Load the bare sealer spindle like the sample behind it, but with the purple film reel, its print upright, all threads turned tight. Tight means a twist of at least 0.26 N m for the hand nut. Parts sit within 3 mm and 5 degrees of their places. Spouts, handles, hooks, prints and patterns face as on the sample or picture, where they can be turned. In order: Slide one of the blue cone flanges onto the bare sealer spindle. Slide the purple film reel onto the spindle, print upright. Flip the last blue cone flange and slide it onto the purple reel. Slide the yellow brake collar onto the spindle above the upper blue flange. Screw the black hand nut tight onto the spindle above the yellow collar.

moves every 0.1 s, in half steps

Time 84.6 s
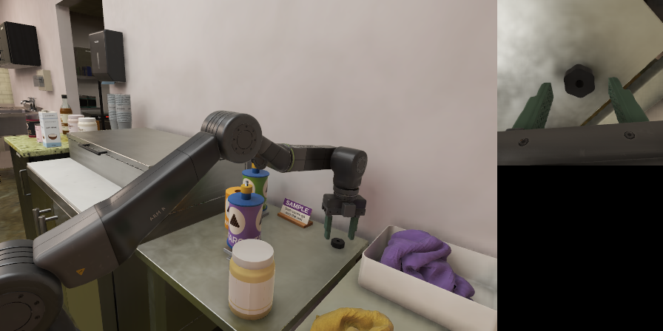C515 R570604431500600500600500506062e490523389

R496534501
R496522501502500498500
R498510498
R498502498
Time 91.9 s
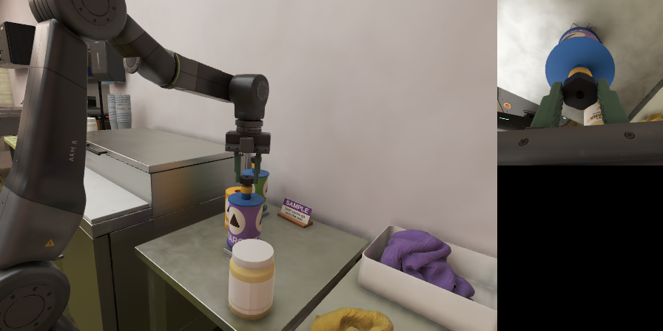C515 R500559419500600500598500478037e435473359

R498500498500606500500
R498500498500606500500
R498500498500608500500
R498500498500608500500
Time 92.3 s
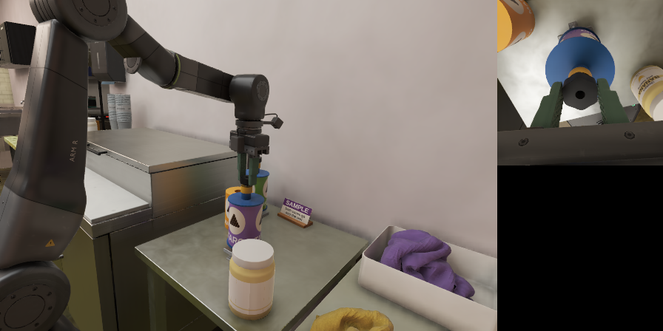C515 R500559419500600500551500414037e435473359

R498500498500606500500
R498500498500606500500
R498500498500606500500
R498500498500606500500
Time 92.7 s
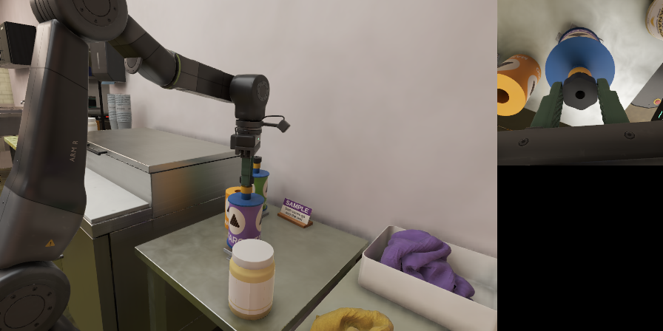C515 R500559419500600500474500404037e435473359

R498500498500606500500
R498500498500606500500
R498500500500606500500
R498500500500608500500
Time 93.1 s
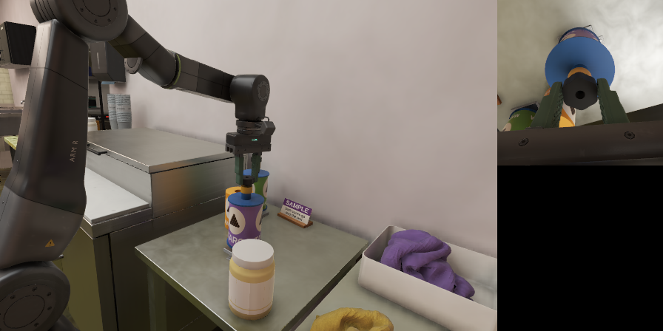C515 R500559419500600500412499453037e435473359

R498500500500608500500
R498500500500606500500
R498500500500600500510
R498500500500576500509
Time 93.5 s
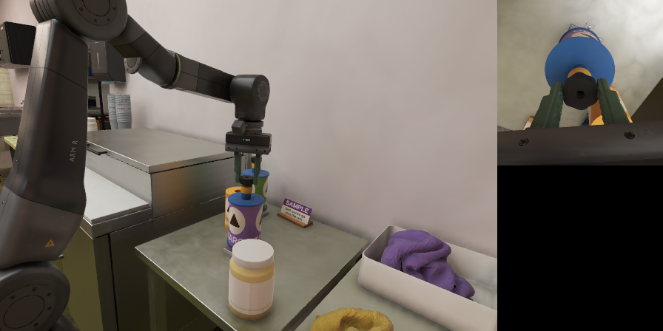C515 R500559419500600500404500527037e435473359

R498500500500546500500
R498500500500508500500
R500500498500474500500
R500498498500436500500
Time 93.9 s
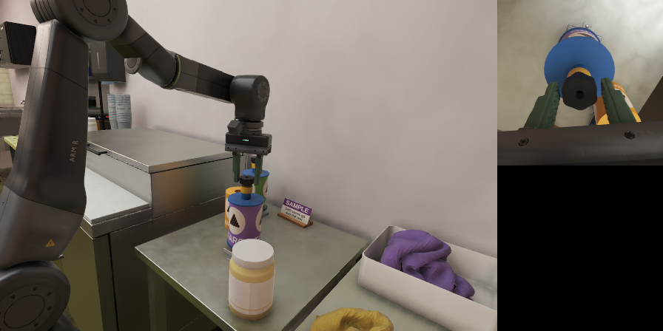C515 R500559419499600500403499524046e435473359

R500498498500408500500
R498498498500396500500
R498500498500396500500
R500500498502396500500
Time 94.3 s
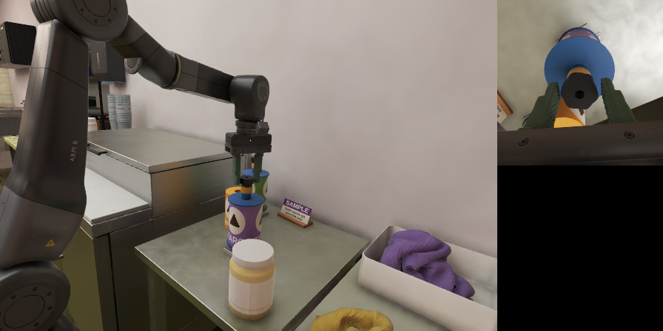C515 R500559419500600500414499449046e435473359

R500498500502394500500
R498498500500394500500
R498498498500396500500
R500498498500396500500
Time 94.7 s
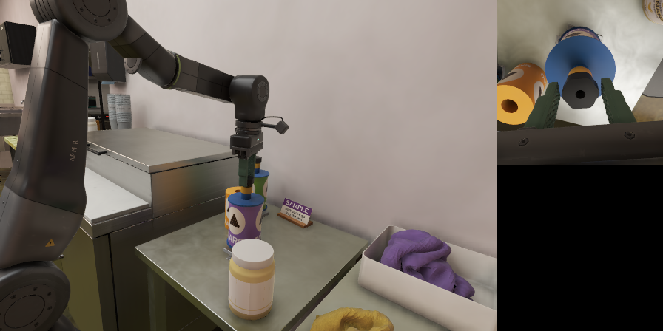C515 R500559419500600500477500403046e435473359

R500498498500394500500
R498500498500394500500
R498500498500396500500
R500498500500396500500
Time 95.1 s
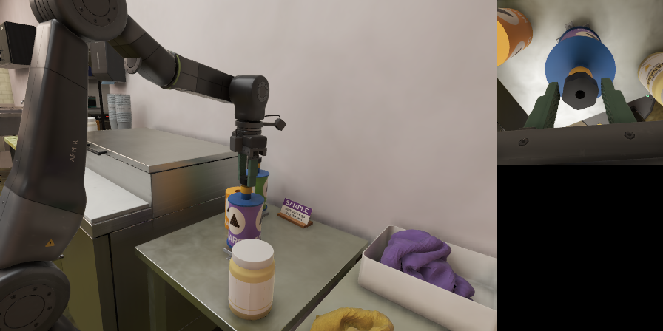C515 R500559419500600500554500416046e435473359

R500498500500394500500
R498500498500394500500
R498500498500396500500
R500498498500396500500
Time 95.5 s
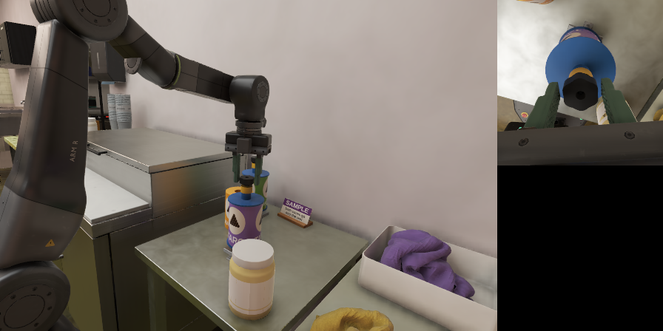C515 R500559419500600500598500480046e435473359

R500498498500394500500
R498498498502394500500
R498498498502396500500
R500498498500396500500
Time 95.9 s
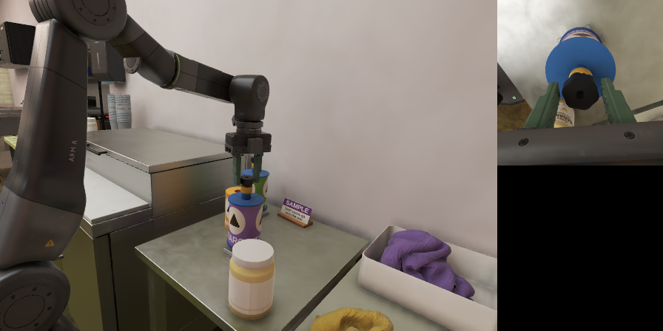C515 R500559419500600500583500556046e435473359

R500500500500396498500
R498500500500394500500
R498498498500394500500
R500498498500396500500
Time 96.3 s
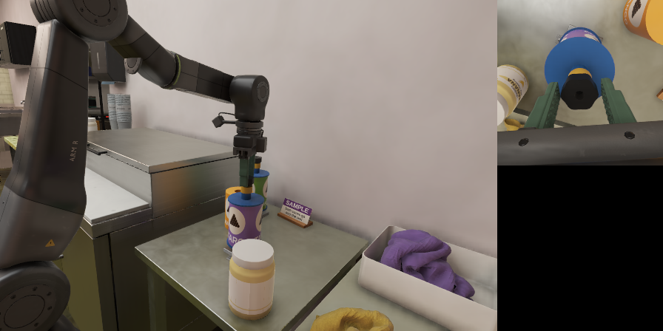C515 R500559419500600500517500599046e435473359

R500498498500396500500
R498498498500394500500
R498500498502400500500
R498500498502424500500
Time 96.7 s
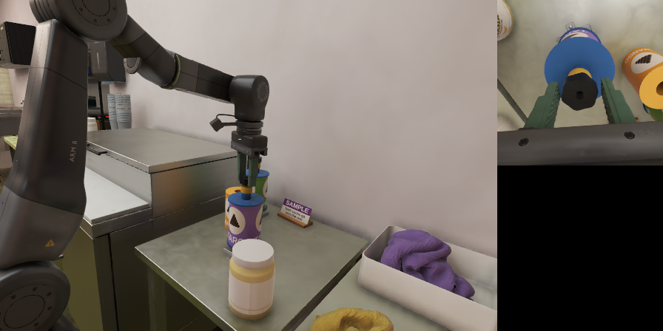C515 R500559419500600500445500583046e435473359

R500500498500452500500
R500498500500478500500
R500498500500494500500
hold
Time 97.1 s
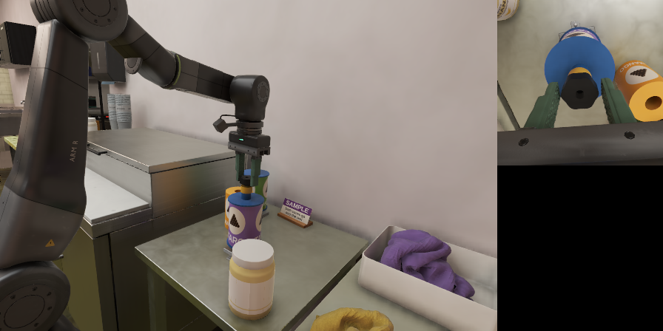C515 R500559419500600500432500574046e435473359

R498500498500500500477
hold
hold
hold
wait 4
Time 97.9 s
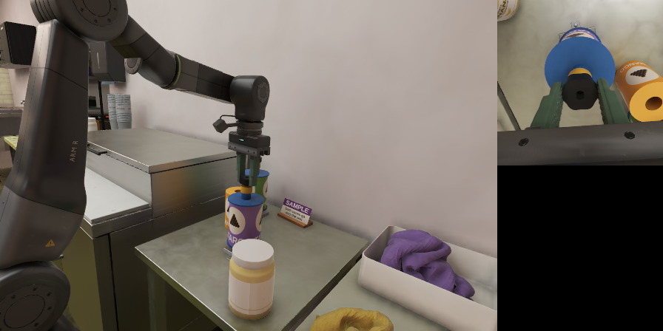C515 R500559419500600500432500574037e435473359

R498498498500516500500
R498498498500536500500
R498498498500564500500
R498498498500590500500
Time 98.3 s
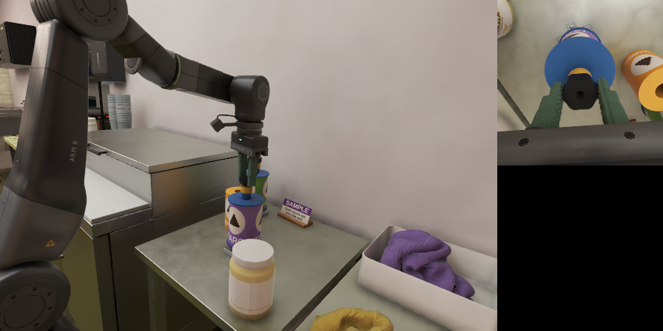C515 R500559419500600500455500589037e435473359

R498498498500604500500
R498498498500606500500
R498498500500604500500
R498498500500604500500
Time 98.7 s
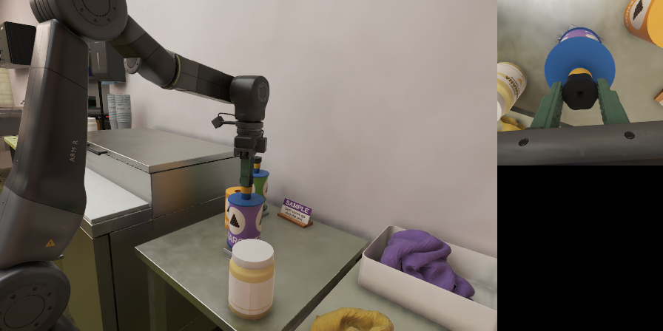C515 R500559419500600500532500595037e435473359

R498498500500606500500
R498498500500606500500
R498498498500604500500
R498498498500604500500
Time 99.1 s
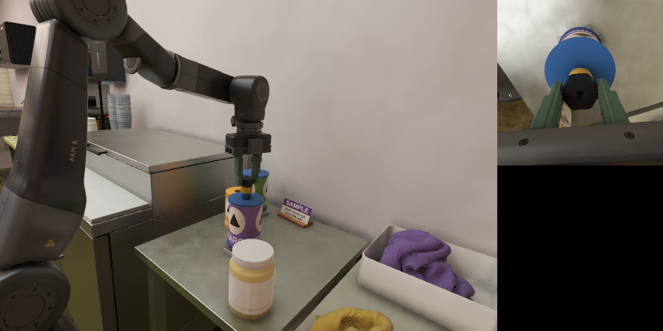C515 R500559419500600500590500543037e435473359

R498498500500606500500
R498498500500606500500
R498496500500604500500
R498496500500604500500
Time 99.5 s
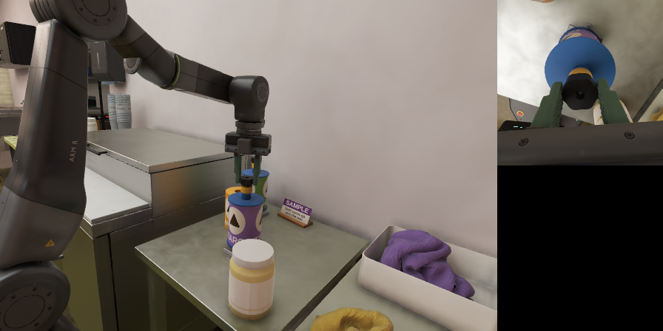C515 R500559419500600500594500465037e435473359

R498496498500606500500
R498496498500606500500
R498496498500604500500
R498496498500604500500
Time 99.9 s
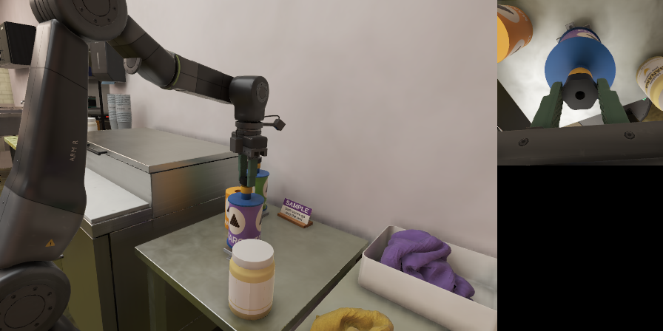C515 R500560419500600500540500409037e435473359

R498496498500606500500
R498496498500606500500
R498496498500604500500
R498496498500604500500
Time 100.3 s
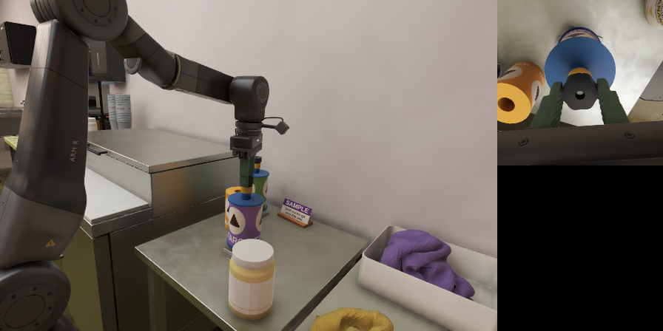C515 R500560419500600500463500407037e435473359

R498496498500606500500
R498496498500606500500
R498496498500604500500
R498496498500604500500
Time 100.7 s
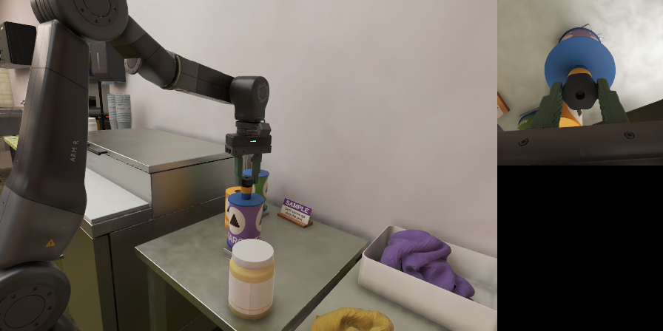C515 R500560419500600500407500462037e435473359

R498496498500606500500
R498496498500602500510
R498496498500576500509
R498496498500544500500
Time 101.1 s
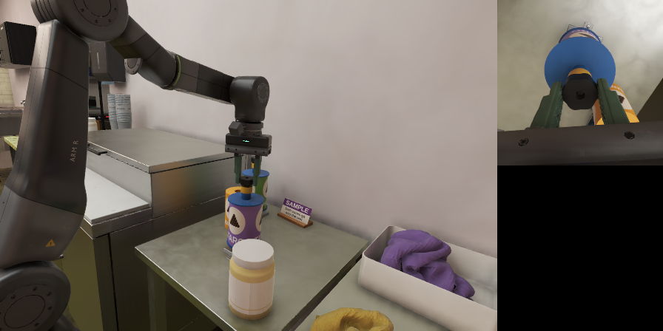C515 R500560419500600500405500532045e435473359

R498496498500508500500
R500500500500474500500
R500500498500436500500
R498500498500408500500
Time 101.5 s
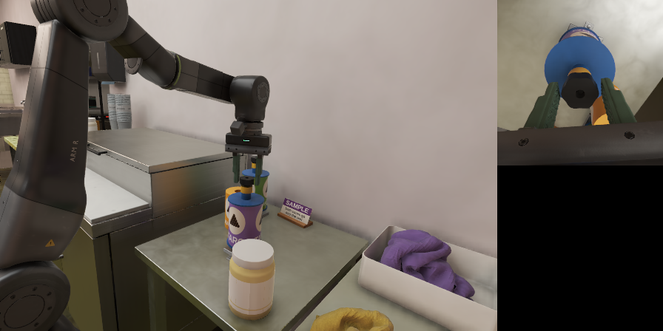C515 R500559419500600500401500515046e435473359

R498500498500396500500
R500500498500394500500
R500498498500396500500
R498498498500396500500
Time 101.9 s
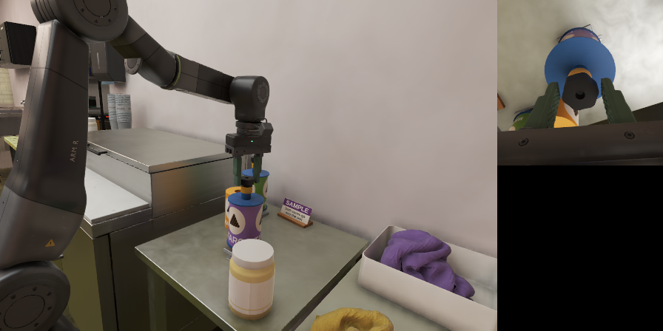C515 R500560419500600500420500440046e435473359

R498498500500394500500
R500498500500394500500
R500498498500396500500
R498500498500396500500
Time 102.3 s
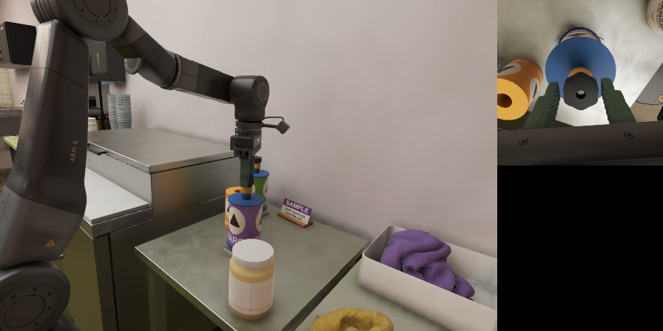C515 R500559419500600500487500401046e435473359

R498500498500394500500
R500498498500394500500
R500498498500396500500
R498498498500396500500
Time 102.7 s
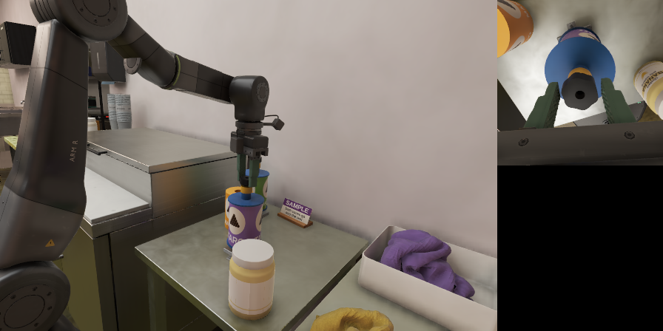C515 R500559419500600500562500422046e435473359

R498498500500396500500
R500498500500394500500
R500500498500394500500
R498500498500396500500
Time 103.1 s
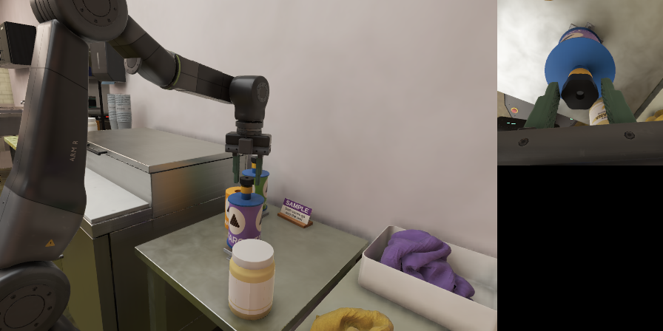C515 R500560419500600500600500490046e435473359

R498498498500396500500
R500498498500394500500
R500498498500394500500
R498498500500396500500
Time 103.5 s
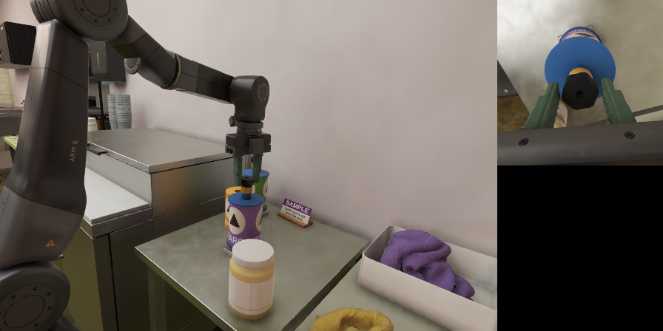C515 R500559419500600500576500565046e435473359

R498498500500396500500
R498500498500394500500
R500500498502394500500
R500498498502396500500
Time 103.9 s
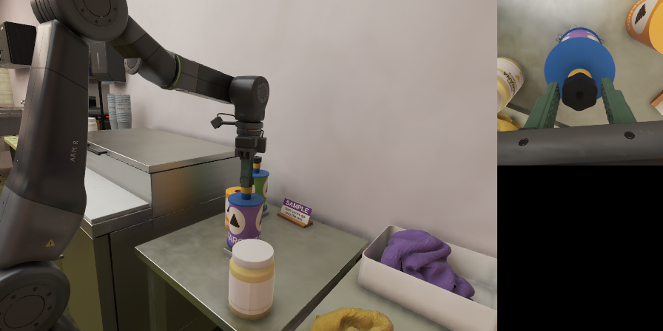C515 R500560419500600500506500600046e435473359

R500498498500396500500
R498498498500400500500
R498500498500424500500
R498500498500452500500
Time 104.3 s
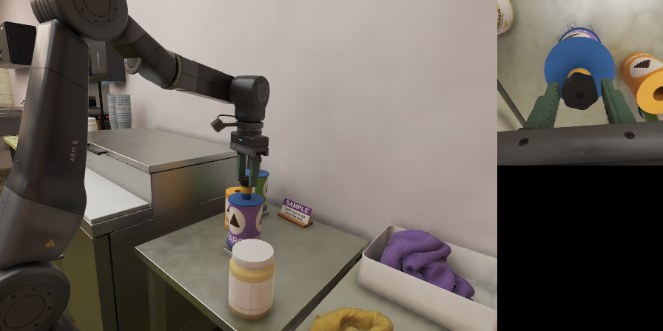C515 R500559419500600500440500580046e435473359

R500500500500476500500
hold
hold
R498498498500502500477
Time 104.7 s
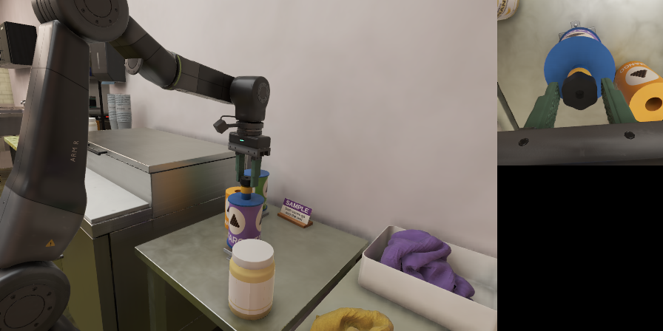C515 R500560419499600500432500573046e436473359

hold
hold
hold
hold
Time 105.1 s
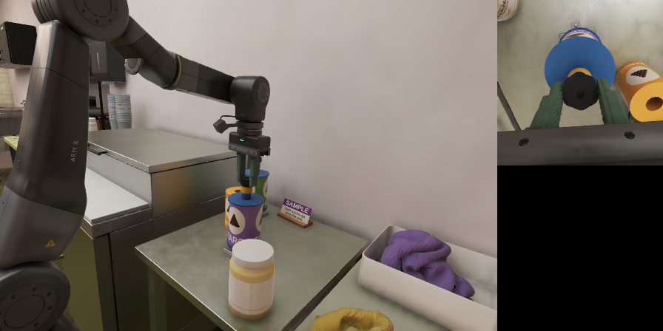C515 R500560419500600500433500574037e436473359

hold
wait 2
R498500498502514500500
R498500498502536500500
R498500498500566500500
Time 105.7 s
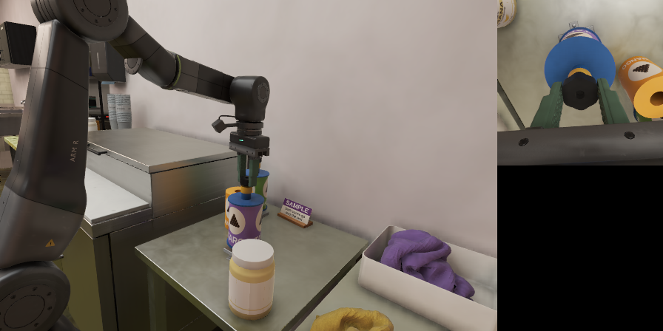C515 R500560419500600500442500582037e435473359

R498500498500592500500
R498500498500602500500
R498498498500604500500
R498498498500604500500
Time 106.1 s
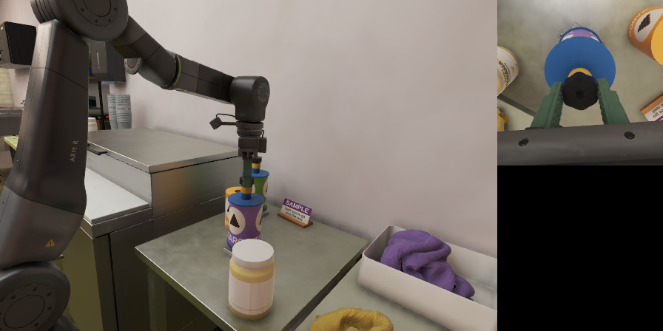C515 R500560419500600500512500599037e435473359

R498498498500604500500
R498498500500606500500
R498498500500606500500
R498498500500604500500
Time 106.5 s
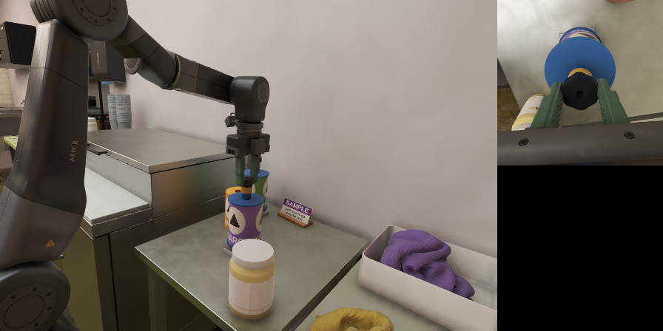C515 R500560419500600500580500560037e435473359

R498498500500604500500
R498498500500606500500
R498498500500606500500
R498498500500604500500
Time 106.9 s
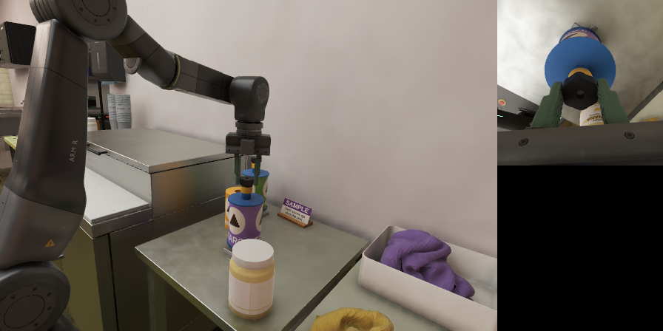C515 R500560419500600500599500485037e435473359

R498498500500604500500
R498498500500606500500
R498498500500606500500
R500498500500604500500
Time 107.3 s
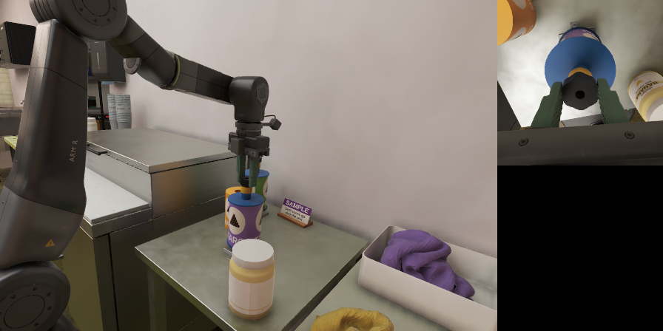C515 R500560419500600500566500424037e435473359

R500498500500604500500
R500498500500606500500
R500498500500606500500
R500498500500604500500
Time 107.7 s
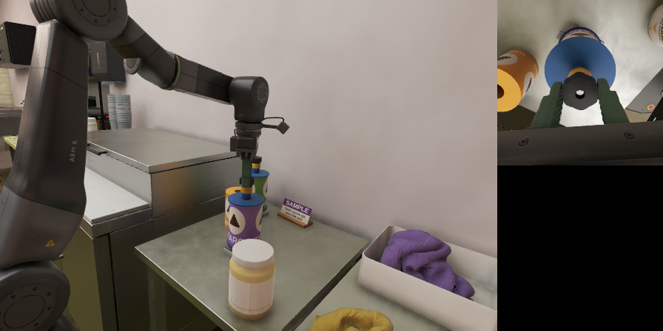C515 R500560419500600500482500402037e435473359

R500498498500604500500
R500496498500606500500
R500496498500606500500
R500496498500604500500
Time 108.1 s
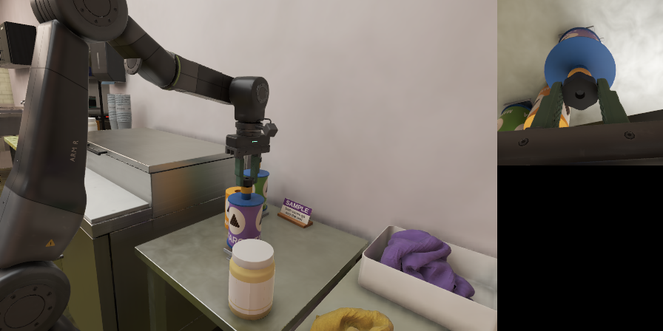C515 R500560419500600500417500445037e435473359

R498496498500604500500
R498496498500606500500
R498496498500600500510
R498496498500576500509
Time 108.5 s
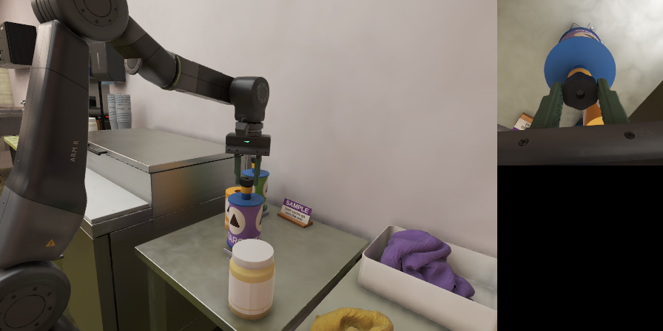C515 R500560419500600500402500519037e435473359

R498496498500546500500
R498498498500508500500
R500502498500472500500
R500502498500436500500
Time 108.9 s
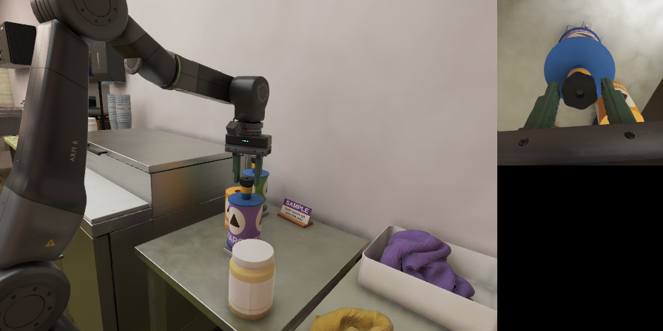C515 R500560419500600500404500529046e435473359

R500500498500408500500
R498498498500398500500
R498498498500396500500
R498498498500394500500
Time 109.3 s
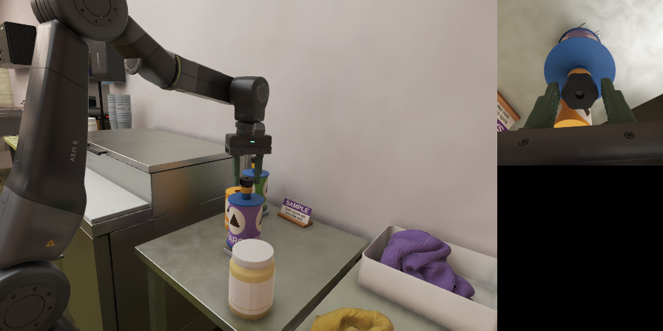C515 R500560419500600500410500457046e435473359

R500498500500394500500
R500498500500396500500
R500500498500396500500
R498500498500394500500
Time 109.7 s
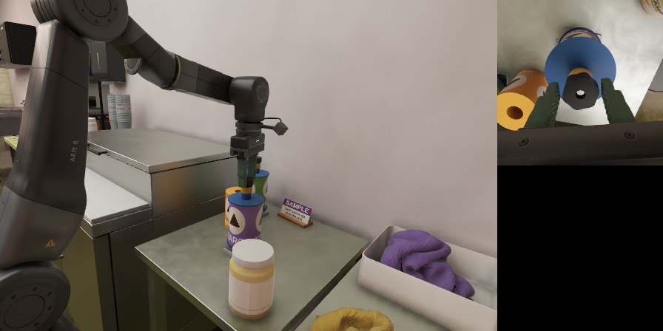C515 R500560419500600500468500405046e435473359

R498498498500394500500
R498498498500396500500
R500498498500396500500
R500498500500394500500
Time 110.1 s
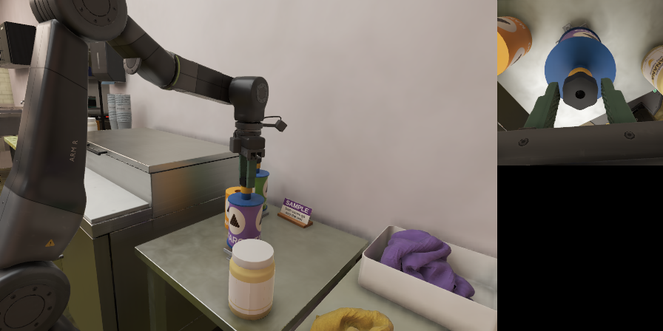C515 R500560419500600500546500411046e435473359

R500498500500394500500
R498500498500396500500
R498500498500396500500
R498498498500394500500
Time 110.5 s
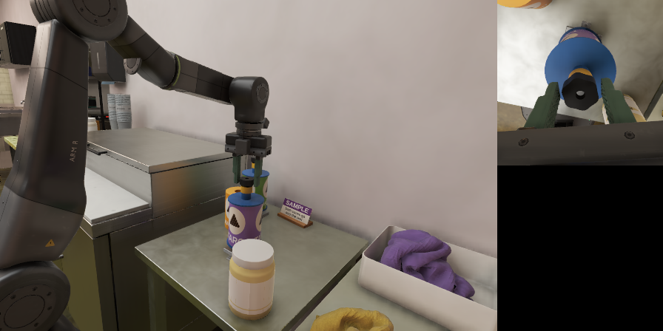C515 R500560419500600500592500462046e435473359

R500498498500394500500
R500498498500396500500
R498498500500396500500
R498498500500396500500
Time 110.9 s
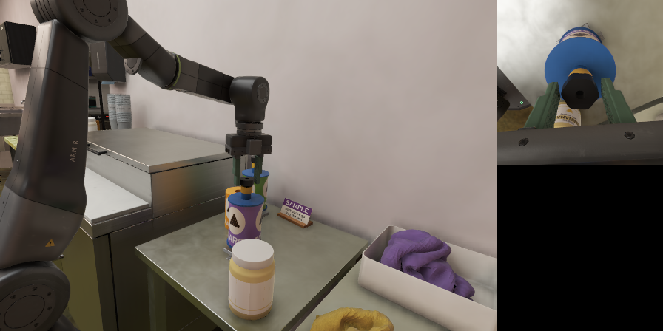C515 R500560419500600500587500549046e435473359

R500500498500394500500
R500500498500394500500
R498498498502396500500
R498498498502396500500
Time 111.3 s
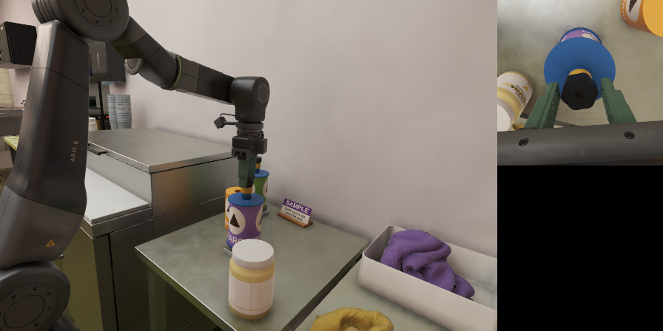C515 R500560419499600500526500597046e435473359

R500498498500394498500
R500500498500394498500
R498500498500400500500
R498498498500424500500
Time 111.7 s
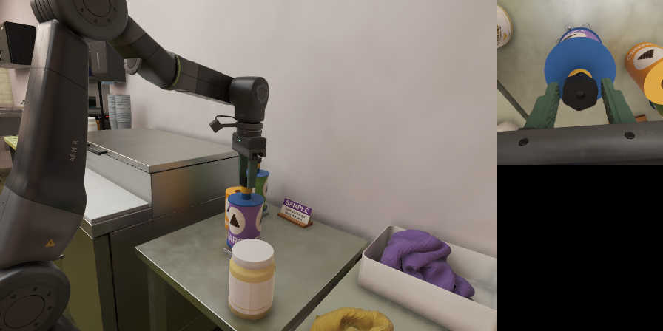C515 R500560419500600500450500587046e435473359

R500500500500452500500
R500500500500478500500
hold
R498498498
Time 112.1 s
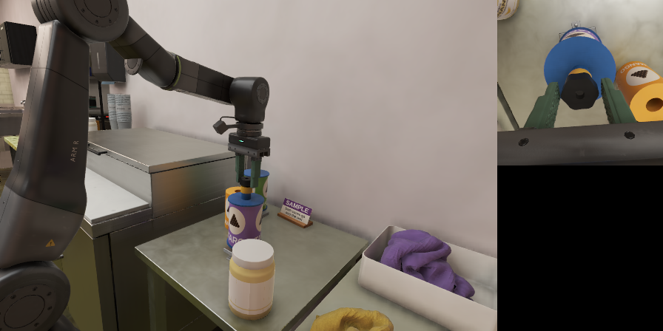C515 R500560419500600500432500573046e435473359

R498498498500500500477
hold
hold
hold
hold
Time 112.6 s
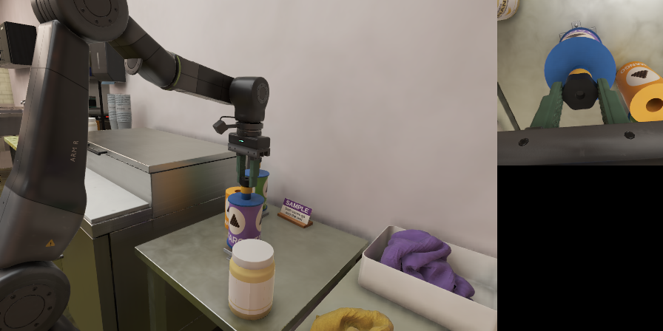C515 R500560419500600500432500573037e435473359

hold
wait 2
R498498498502516500500
R498498498502536500500
R498498498500564500500
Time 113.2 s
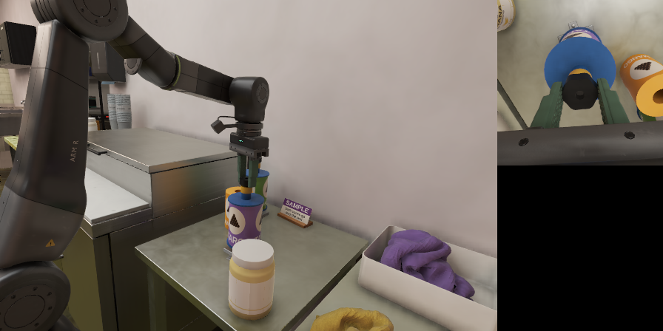C515 R500560419500600500447500585037e435473359

R498498498500588500500
R498498498502600500500
R498498500502604500500
R500498500500604500500
